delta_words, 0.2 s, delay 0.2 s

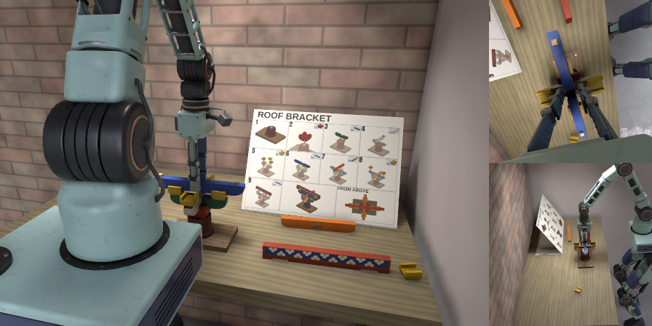R -116 356 843, -1 100 0, -24 0 -97, 35. Base. Camera 524, 0 35 94, 100 0 0

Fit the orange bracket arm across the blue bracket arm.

R right 20 up 41 away 13 tipaway 0 open 3 B500500500
